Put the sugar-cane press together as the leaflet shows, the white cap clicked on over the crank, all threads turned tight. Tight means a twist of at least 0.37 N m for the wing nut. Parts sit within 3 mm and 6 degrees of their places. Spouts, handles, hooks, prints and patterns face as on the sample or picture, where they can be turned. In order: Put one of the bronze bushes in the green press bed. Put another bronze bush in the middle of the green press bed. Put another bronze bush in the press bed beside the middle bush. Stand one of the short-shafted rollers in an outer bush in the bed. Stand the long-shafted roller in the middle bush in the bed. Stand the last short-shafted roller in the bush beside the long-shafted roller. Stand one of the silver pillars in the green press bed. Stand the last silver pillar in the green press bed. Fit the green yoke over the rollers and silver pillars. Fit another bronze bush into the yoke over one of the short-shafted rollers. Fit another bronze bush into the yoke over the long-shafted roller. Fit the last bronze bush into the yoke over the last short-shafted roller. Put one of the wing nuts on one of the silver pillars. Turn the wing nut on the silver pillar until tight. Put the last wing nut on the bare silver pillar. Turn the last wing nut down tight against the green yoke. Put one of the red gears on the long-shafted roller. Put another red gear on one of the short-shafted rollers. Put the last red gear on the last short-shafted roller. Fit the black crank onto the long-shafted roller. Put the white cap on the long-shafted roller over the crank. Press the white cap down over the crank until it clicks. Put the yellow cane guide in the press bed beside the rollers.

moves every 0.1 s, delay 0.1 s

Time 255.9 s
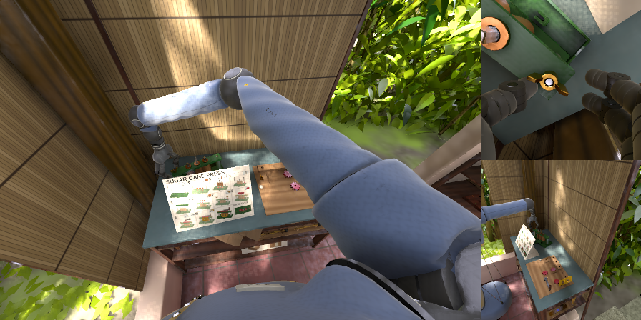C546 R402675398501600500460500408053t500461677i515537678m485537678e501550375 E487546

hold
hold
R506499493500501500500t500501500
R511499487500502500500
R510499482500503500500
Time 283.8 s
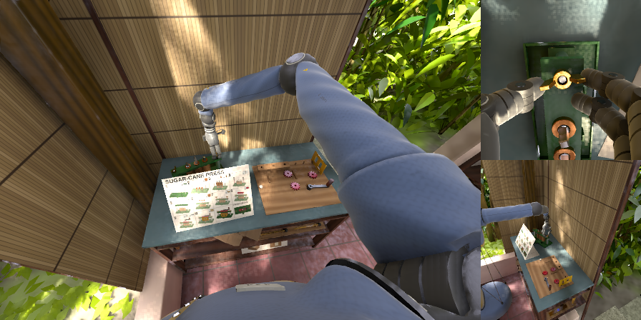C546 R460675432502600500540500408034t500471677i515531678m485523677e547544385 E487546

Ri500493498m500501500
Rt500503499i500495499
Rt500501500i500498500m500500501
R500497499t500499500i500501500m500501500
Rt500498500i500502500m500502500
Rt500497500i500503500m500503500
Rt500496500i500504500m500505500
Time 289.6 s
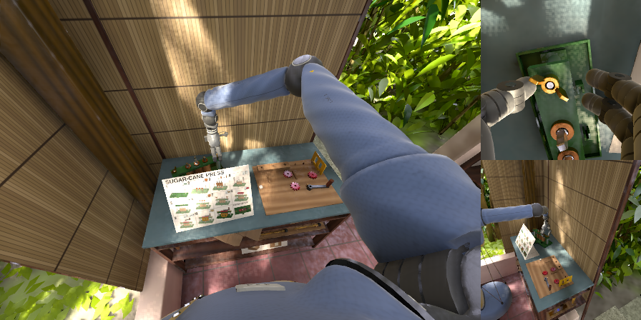C546 R463675430502600500525500403055t500460677i515537678m485537678e551545386 E487546

Rt500501500
Rt500502500
hold
R504499498500501500500
R512499497
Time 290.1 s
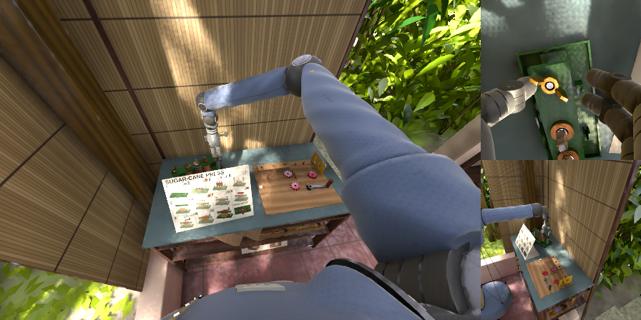C546 R463675430502600500525500403054t500460677i515537678m485537678e552545386 E487546

R517499493500501500500
R516499488500502500500t500501500
R511499483t500502500
R505499480500502500500
R496498479t500504499
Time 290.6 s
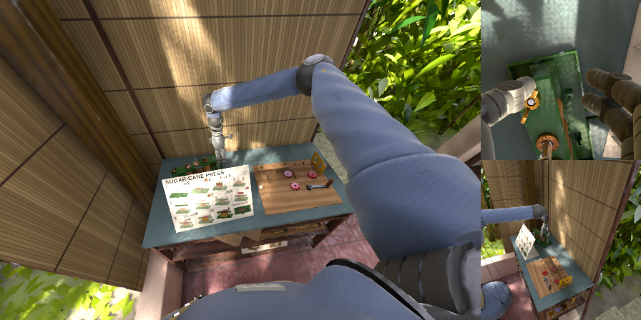C546 R470675423501600501522500402055t500459677i515537678m485537678e561545385 E487546

R489499480499501499500
R484499484499501499500
R480499490500501500500t500504500
R478498498500501500500
R479499505500501500500t500501500e477502500
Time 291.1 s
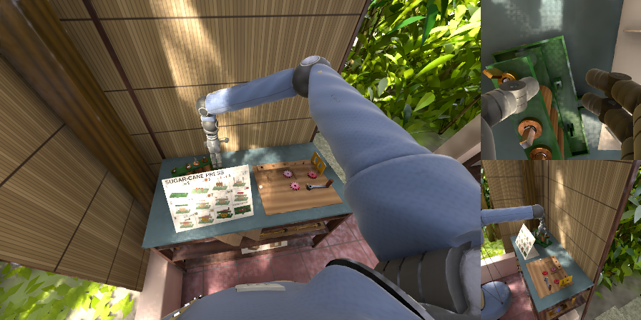C546 R463675417502600500519500402050t500464676i515537678m485537678e558546386 E487546

R483499510500501500500t500499500
R489499516500501500500t500497500
R495499518500501500500t500496501
R502499518500502500500t500495501
R509499516t500495501
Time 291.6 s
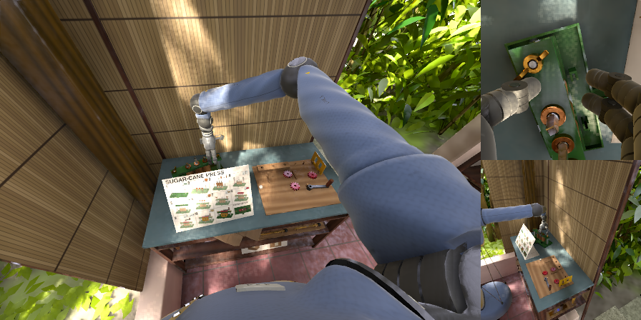C546 R458676425502600500517499401049t500465676i515537678m485537678e549546386 E487546

R515499512501501500500t500495501
R518499505501502500500
R519499498t500497500
R517499492500502500500t500498500
R514499486
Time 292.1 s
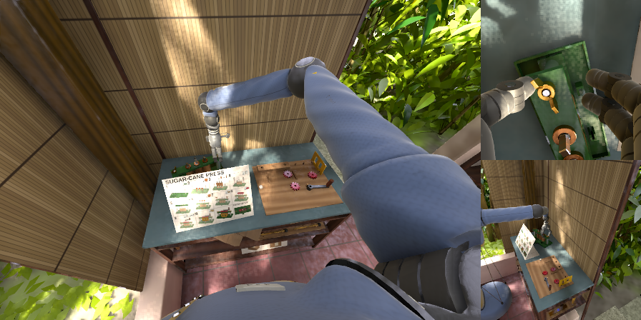C546 R467676428502600500514500401056t500458677i515537678m485537678e557546386 E487546

R508499481500501500500t500502500
R501499479500502500500
R494499479t500504499
R488499481t500505499e489500500
R483499486500501499500t500506499e485501501
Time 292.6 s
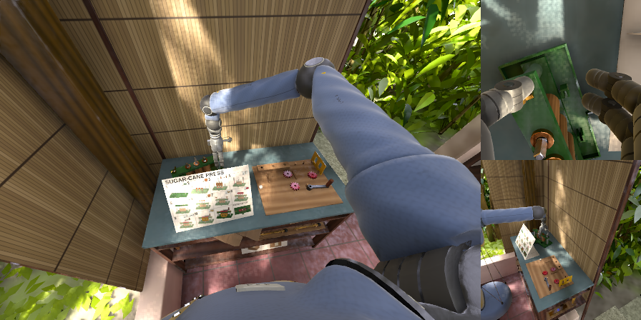C546 R467676419501600500511500401057t500458677i515537678m485537678e561547386 E487546

R478498492500502500500t500506499e479503500
R478499500e479504500
R480500507e480507500
R485497514500501500500t500499500
R491500517t500497501
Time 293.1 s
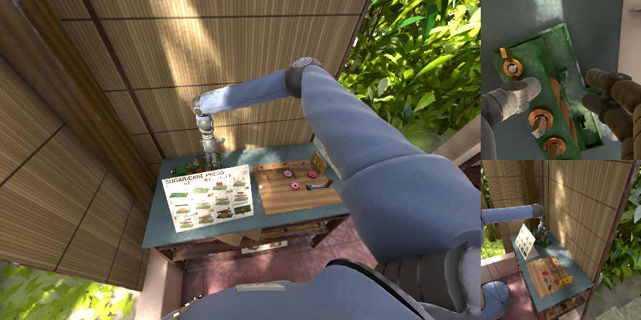C546 R457676420502600500509500400049t500466676i515537678m485537678e550547386 E487546

R496499517500501500500
R502499515500501500500t500496501
R506499512500501500500t500496501
R508499509t500495501
R507498505501501500500
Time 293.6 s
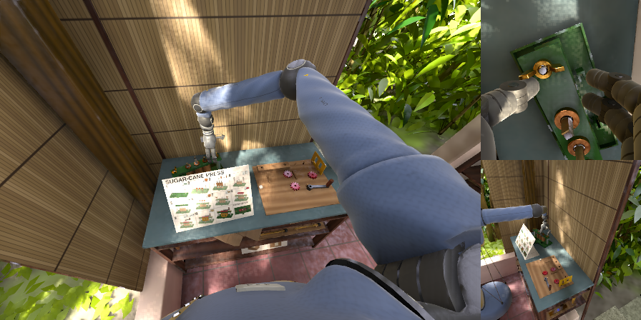C546 R458676428502600499507499400051t500463676i515537678m485537678e548548386 E487546

R506498502
R504498501t500497500
R502499500t500498500
R501499499
Rt500501500
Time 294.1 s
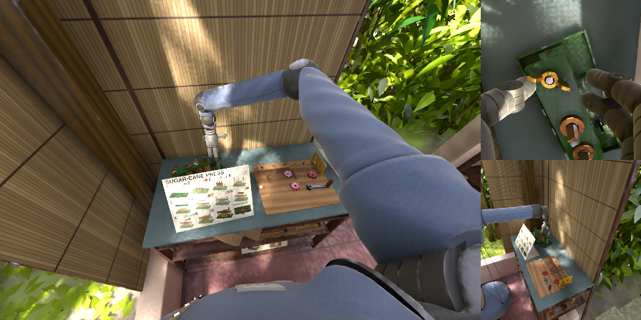C546 R460676429502600500506500400055t500459677i515537678m485537678e550548386 E487546

hold
Rt500502500
hold
R500499499t500509500i500492500m500492500
R499499500500501501500t500513500i500488500m500488500
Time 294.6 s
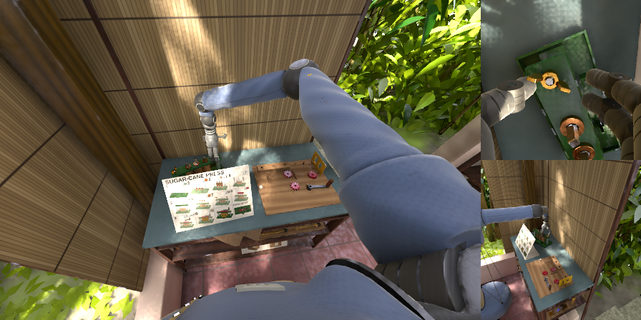C546 R461676429502600500506500400054t500460677i515537678m485536678e550548386 E487546

R499499501t500513499i500488500m500488500
R499499501500500501500t500503499i500499500m500499500
R499499500t500506498i500498499m500497499
R499499500t500509498i500496499m500495499
R498499501t500510498i500493499m500493499
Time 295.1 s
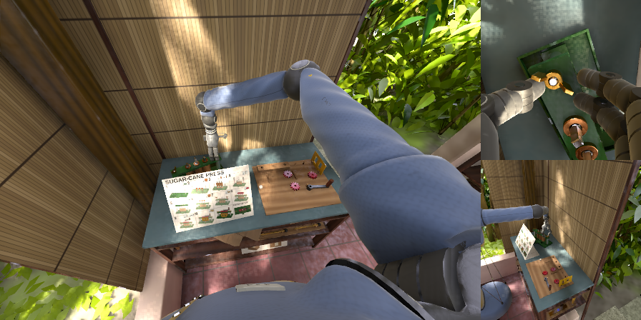C546 R460676431500600500506500400033t500471676i515527677m485526678e551548386 E487546

R498499501i500495499m500495499
R498499501t500504499i500498500m500499500
R499499501t500503499i500499500m500499500
R499499501
Rt500502500i500499500
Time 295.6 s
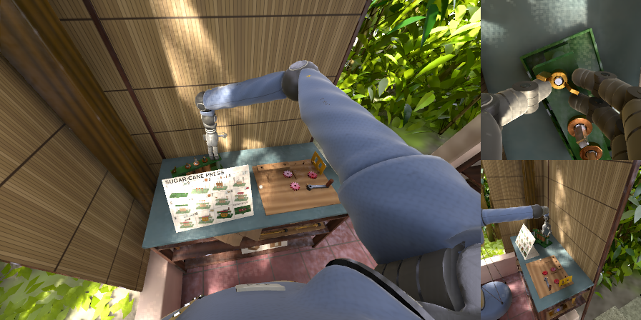C546 R460677432500600500506500400020t500478675i515521677m485520677e550549386 E487546

Rt500502500i500499500m500499500
R499499499t500503500i500498500m500498500
Rt500503500i500497500m500497500
Rt500497501i500501501m500503501
Rt500496502
R499499499500507500500t500495502
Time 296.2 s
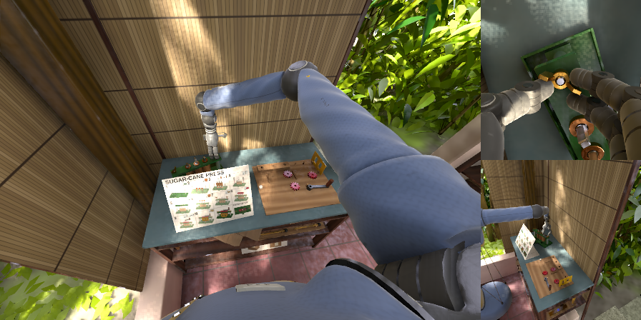C546 R460677433500600500506500400016t500480675i515519677m485518677e549549386 E487546

R499499500500519500500t500498501
R500498501500527500500
R500498501500529500500t500501499
R500499500500529500500e496503501
R500499500500529500500e494495500
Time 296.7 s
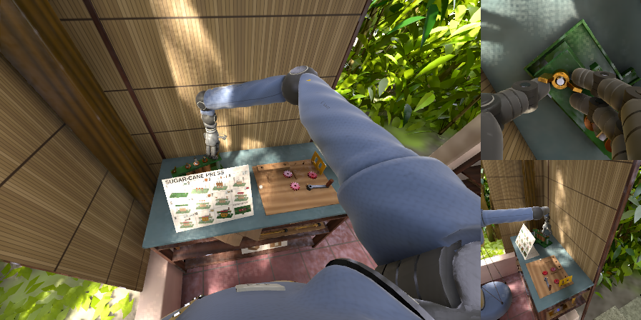C546 R460677433500600500471500404023t500476677i515521678m485522678e551553386 E487546

R499498500500529500500t500501500
R500498500500530500500
R501498500500530500500i500501501e497500500
R501499500500529500500
R501498500500529499500
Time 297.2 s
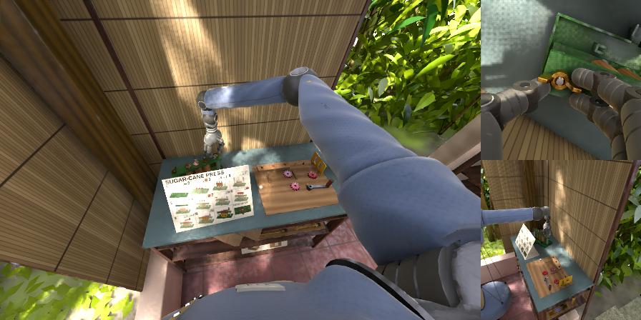C546 R460677434500600499425499434023t500477677i515522678m485522678e551552386 E487546

R501499499500529500500e498502500
R501499499500529500500i500499499e496496500
R501498499501530500500
R501499499500530500500e500508500
R502498499500529500500
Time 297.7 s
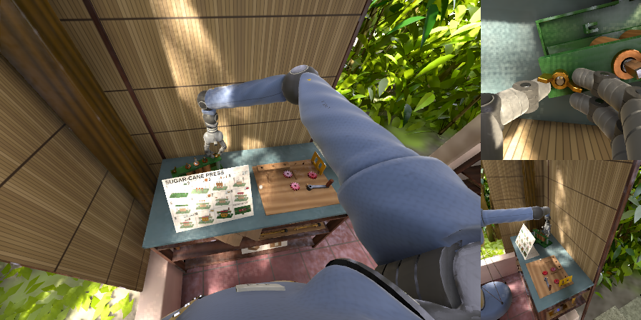C546 R461677435500600500401500484023t500477677i515522678m485522678e551553386 E487546

R501499498500529500500e498500500
R501499498500530500500
R501498498500530500500
R501499497500530500500i500499500e498499500
R501499497500529500500t500501499
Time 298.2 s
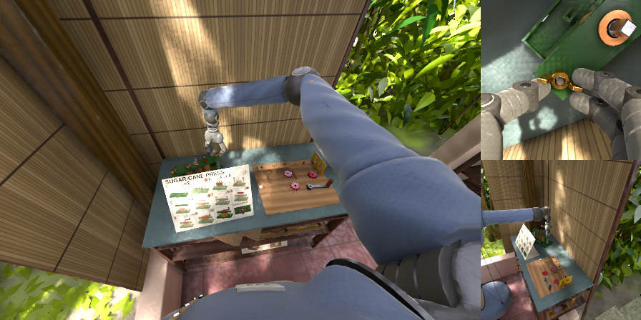C546 R462676435500600500408500538023t500477677i515522678m485522678e553554386 E487546

R501498497500529500500e500505501
R501498497500530500500e499500500
R501498497501531500500t500501500
R500498497500524500500i500498500e499505501
R500498498500512500500
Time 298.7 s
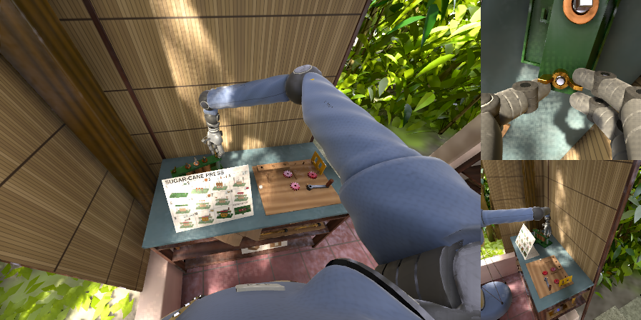C546 R463677434500600500441500581023t500477676i515522678m485522678e554553386 E487546

hold
hold
R498498499500496500500
R498498499500489500500i500497499
R498498499500485499500t500501500
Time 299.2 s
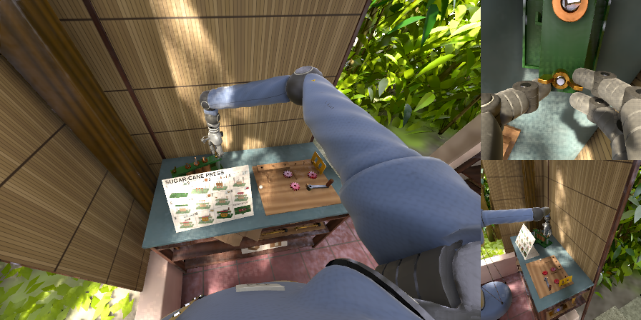C546 R463677434499600500445500584023t500477676i515522679m485522678e554553386 E487546

R498498499500485499500
R498498499500491500500
Ri500501500
R500499499
hold
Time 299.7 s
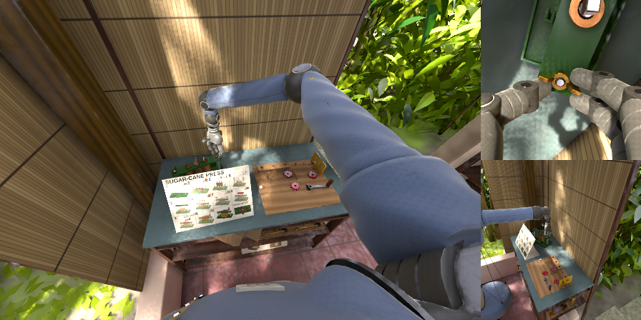C546 R463677434500600500430500572021t500477677i515520678m485522678e553551386 E487546

hold
Rt500499500
R499497499
R500493499
R500486499e499493500
R501477498e502487500
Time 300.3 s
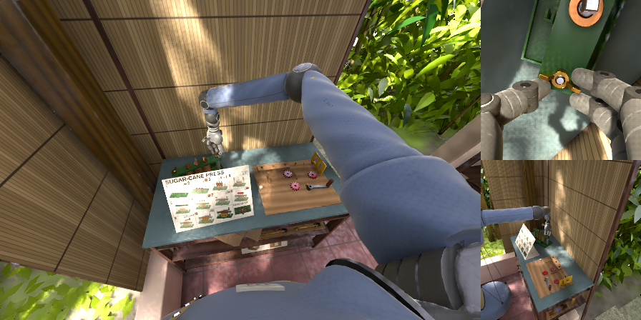C546 R463674434500600500430500572022t500477677i515521678m485522678e553549386 E487546

R510473497500502500500t500492500i500509500m500509500e512486500
R525475496500504500500t500483500i500518500m500517500e525484499
R539485495500505500500t500481500i500520500m500519500e533478497
R548493494500505500500e539484496
R551499494500505500500e542496496
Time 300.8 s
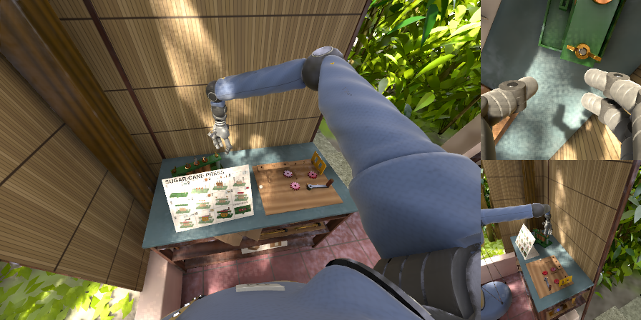C546 R476664433499600500435499576056t500460677i515539678m485538678e564540385 E487546

R552508494499504500500e543506495
R551511494499504500500e543506493
R551512493500505499500
R551511493500505499500
R551512493499505500500
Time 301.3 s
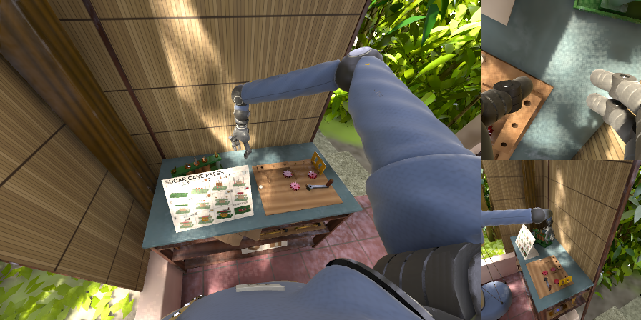C546 R504670430500600500442499581064t500456677i515543678m485542678e589539381 E487546

R551511494500505500500
R551511493500504500500
R551511493500504499500
R551512494500505499500
R550512494500505500500
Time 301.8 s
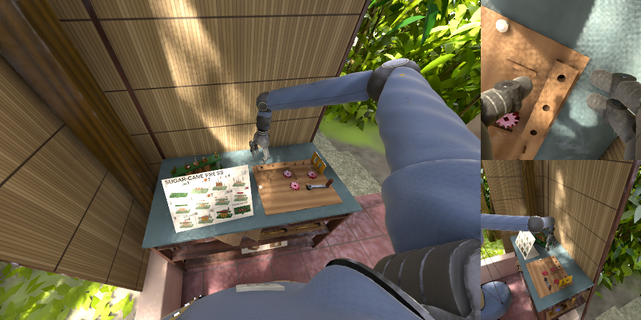C546 R532677427500600500449500586064t500456677i515543678m485542678e613545373 E487546

R551512493500505500500e536507481
R551511493500505500500e533504481
R551511493500505499500
R551511494500505499500
R551512493500505500500
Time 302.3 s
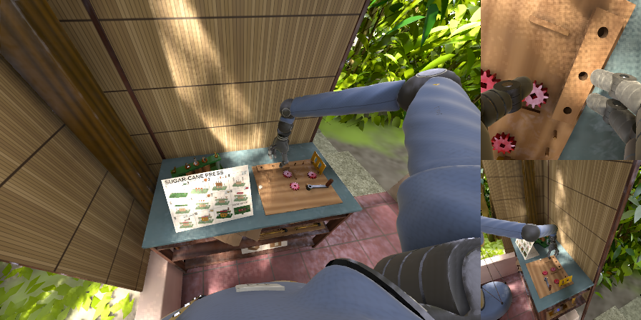C546 R560684425500600500457500590064t500456677i515543678m485542678e632548363 E487546

R551511494500505500500e529505479
R552511494500506500500
R551511494500506499500
R551512493500505499500
R550511493500504500500e522506480
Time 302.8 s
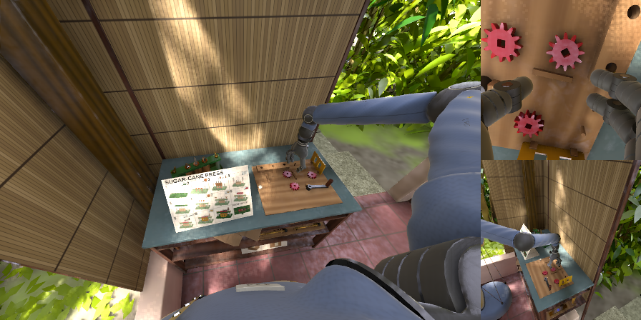C546 R588692422500600500467500594064t500456677i515543678m485542678e648552350 E487546

R549511494500504500500e518504482
R544510494501504499500e516506484
R538510494501503499500e513507486
R530510495500503500500e508506491
R521507497500503500500
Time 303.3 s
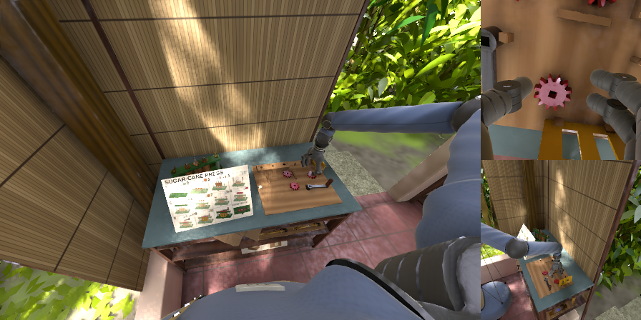C546 R612698420499600500473500596064t500456677i515543678m485542678e659554340 E487546

R513505498500503499500
R508503498
R505502498501501500500
R503500498501501500500
R502499498
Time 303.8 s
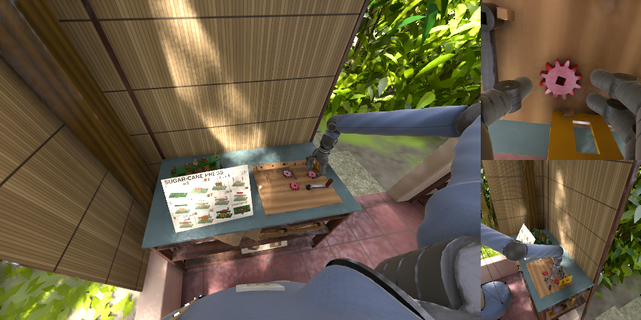C546 R619701419499600500477500597064t500456677i515543678m485542678e661555337 E487546

R501499498
hold
hold
hold
R499501499
R500504499500501500500
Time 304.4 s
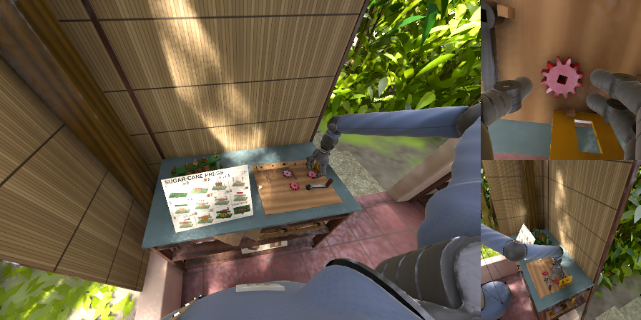C546 R619702419500600500477500597064t500456677i515543678m485542678e661555337 E487546

R500508500
R500511500
R499512500
R499510499
R499506499
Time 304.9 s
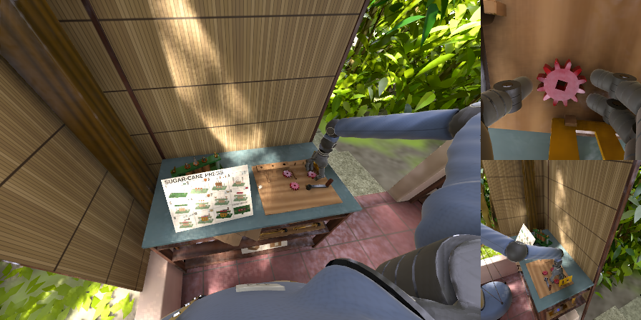C546 R619708419500600500478500598064t500456677i515543678m485542678e660558338 E487546

R499503499
hold
R500500498
Rt500504500i500496500m500496500
Rt500505500i500495500m500495500
hold
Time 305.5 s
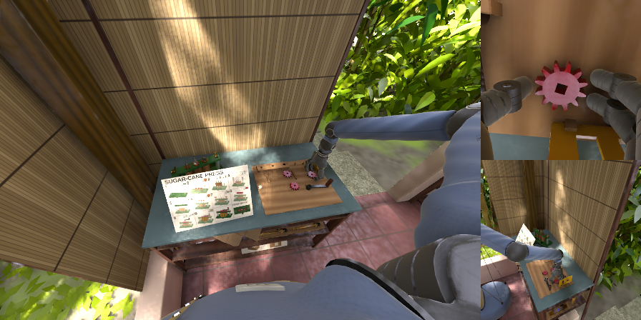C546 R620710420500600500478500598063t500457677i515542678m485542678e659559339 E487546

Rt500505500i500495500m500495500
Rt500505500i500495500m500495500
Rt500505500m500495500
Rt500505500i500501500m500500501
Rt500504499i500498500m500498500
Rt500507498i500495499m500495499
Rt500510497i500491498m500492498
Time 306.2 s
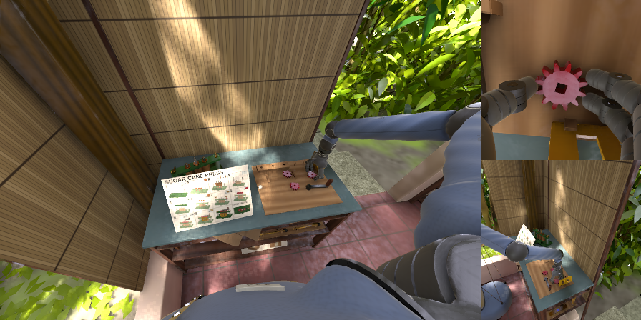C546 R620710420500600500478500598052t500462677i515537678m485536678e659559339 E487546

hold
Rt500510498m500492499
Ri500492499
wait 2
R499495498
R498491498
R491486499500499500500
R482482499500497500500e494493508
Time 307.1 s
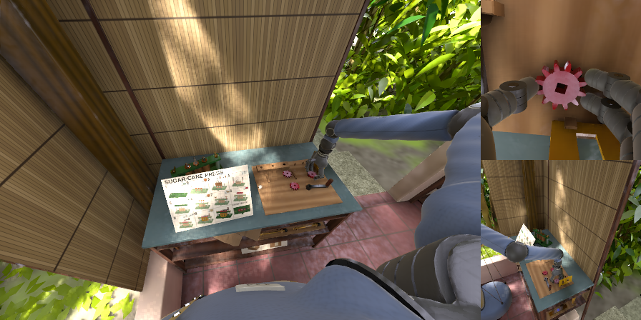C546 R619708419500600500478500598050t500463676i515536678m485535678e660559338 E487546

R470479499500497499500
R460479499500497499500
R452481499500497500500
R448481499500497500500e481495520
R447482499499496500500e477494523
